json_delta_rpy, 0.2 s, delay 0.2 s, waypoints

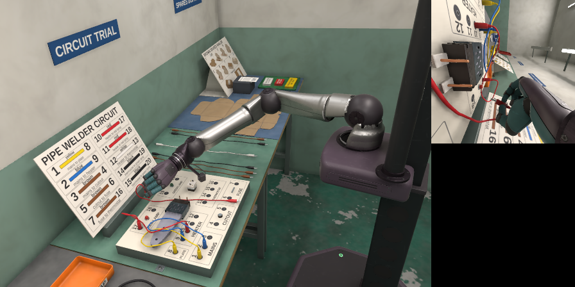R 642 437 887, 65 56 -52, -47 83 30, 0, tips 18 35 107, 19 55 108, 7 44 67, -10 42 58, -22 41 53. Base. Camera -59 1083 1591, 46 -73 -50, -86 -50 -7

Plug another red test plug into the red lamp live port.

{"arm": {"position": {"x": -0.9, "y": 8.3, "z": -19.1}, "rotation": {"roll": -12.7, "pitch": -7.4, "yaw": 0.9}, "thumb": {"thumb_x": 0.0, "thumb_y": 4.0, "thumb_z": -1.9}, "index": {"index_x": 0.7, "index_y": -3.1, "index_z": -1.9}, "middle": {"middle_x": 0.0, "middle_y": 1.0, "middle_z": -1.0}, "ring": {"ring_x": -0.1, "ring_y": 0.0, "ring_z": 0.0}, "little": {"little_x": 1.0, "little_y": 0.0, "little_z": -1.0}}, "base": {"forward": -0.1, "left": 0.5, "turn_left": 0.0}}
